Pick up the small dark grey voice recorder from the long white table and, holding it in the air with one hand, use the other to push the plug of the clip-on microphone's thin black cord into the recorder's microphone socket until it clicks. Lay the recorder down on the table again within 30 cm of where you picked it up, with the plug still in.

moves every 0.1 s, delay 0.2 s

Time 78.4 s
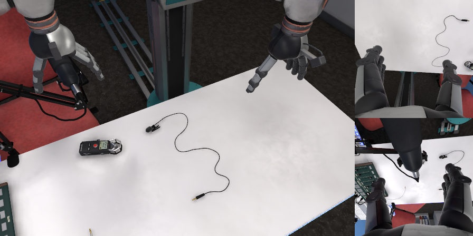C552 R431612371500600500589500545126t500425645i523574647m500574647r477574647e376577429 L564618378500600500411500455126t500576645i523426647m500426647r477426647e589542458

hold
R500498500 L500498500
R500492500e500492500 L500492500e500492500
R500484500e500483500 L500484500e500483500
R500477501e500478500 L500477500e500478500
R500474501e501477499 L500474501e500477501
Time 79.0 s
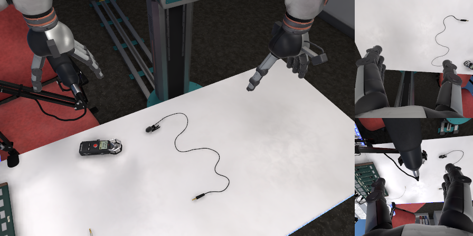C552 R431609371500600500589500545126t500425645i523574647m500574647r477574647e376576429 L564615377500600500411500455126t500576645i523426647m500426647r477426647e589540458

R500475500e501478499 L500475500e500478501
R500478499e500479500 L500478500e500480500
R500482499e500480500 L500482500e500481500
R500482500e500481500 L500483500e500481500
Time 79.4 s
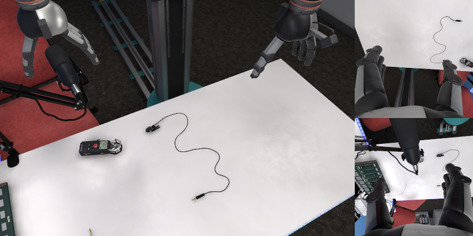C552 R431598371500600500589500545126t500425645i523574647m500574647r477574647e376566429 L564604378500600500411500455126t500576645i523426647m500426647r477426647e589530458

R500481500e500481500 L500481500e500481500
R500482500e500481500 L500482500e500481500
R500487500e499483501 L500487500e500482499
L500495500
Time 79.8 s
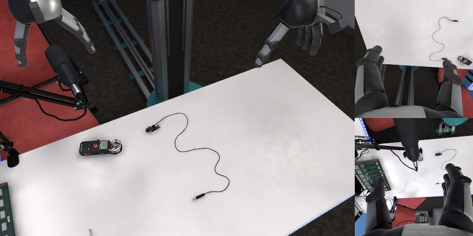C552 R431589371500600500589500545126t500425645i523574647m500574647r477574647e376557429 L564595378500600500411500455126t500576645i523426647m500426647r477426647e589522458

hold
R500500500
hold
hold
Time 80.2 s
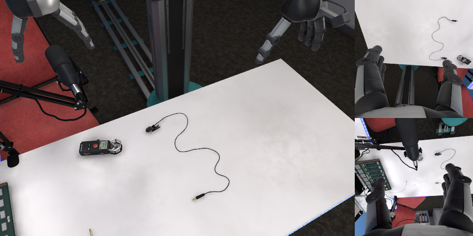C552 R431587371500600500589500545126t500425645i523574647m500574647r477574647e376553429 L564593378500600500411500455126t500576645i523426647m500426647r477426647e589517458

B501500501
L500499500 B509500511
B523500528
B535499543
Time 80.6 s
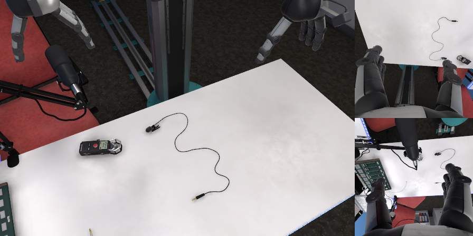C552 R431587371500600500589500545126t500425645i523574647m500574647r477574647e376553429 L565593378500600500411500455126t500576645i523426647m500426647r477426647e589517458

B539498547
B533498540
B520498524
hold
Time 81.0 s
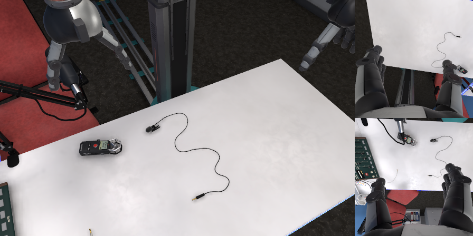C552 R459588348500600500583500556126t500425645i523574647m500574647r477574647e394553403 L590594372500600500417500444126t500576645i523426647m500426647r477426647e602517456

hold
hold
hold
hold
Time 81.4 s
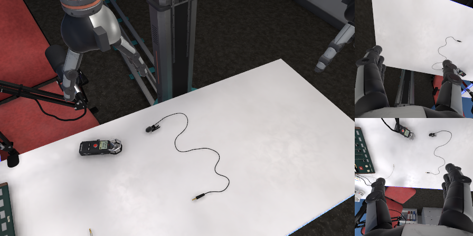C552 R463587346500600500581500558126t500425645i523574647m500574647r477574647e401553393 L594592373500600500419500442126t500576645i523426647m500426647r477426647e606517455

hold
hold
hold
hold
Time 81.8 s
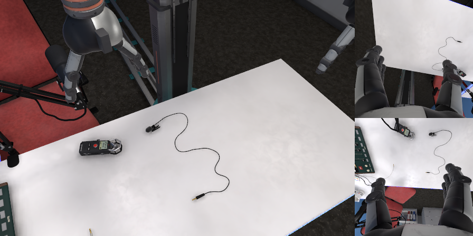C552 R464587345500600500581500558126t500425645i523574647m500574647r477574647e401553394 L595593372500600500419500442126t500576645i523426647m500426647r477426647e606517455

hold
Ri500502499r500502499
Ri500510496r500510496
Ri500517491r500517491
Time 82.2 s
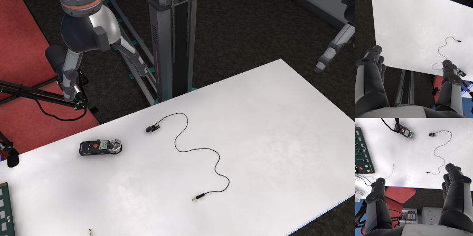C552 R464587345500600500581500558126t500425645i523574647m500574647r477574647e401553394 L595593372500600500419500442126t500576645i523426647m500426647r477426647e606517455

Ri500516492r500516492
Ri500516490r500516490
Ri500513491r500513491
Ri500510492r500507494
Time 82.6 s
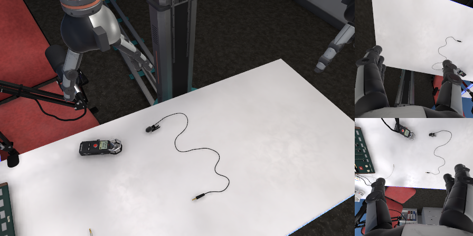C552 R464587345500600500581500558126t500425645i523591639m500574647r477591639e401553394 L594593372500600500419500442126t500576645i523426647m500426647r477426647e606517455

Ri500505496r500505496
Ri500503497r500504496
R502501500500495500500t500506500m500495500 L500503496499501500500t500494500i500506500m500506500r500506500
R505502500500486500500t500511500m500489500 L502510489498503501500t500489500i500511500m500511500r500511500
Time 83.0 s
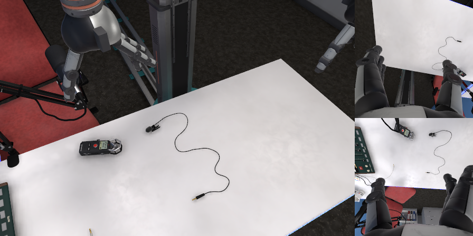C552 R464587345500600500581500558126t500424645i523601630m500574647r477598633e401553394 L595593372500600500419500442126t500576645i523426647m500426647r477426647e606517455

R509506498500477500500t500511500m500489500 L504518484497506502500t500488500i500512500m500512500r500512500e508523492
R512511497500468500500t500510499m500489499 L504523483496508502500t500490500i500511500m500511500r500511500e511525494
R514515496500463500500t500508499m500489499 L505525486494509502500t500493500i500511500m500511500r500511500
R515518496500461500500t500507500m500489500 L505524490493509502500t500494500i500511500m500511500r500511500
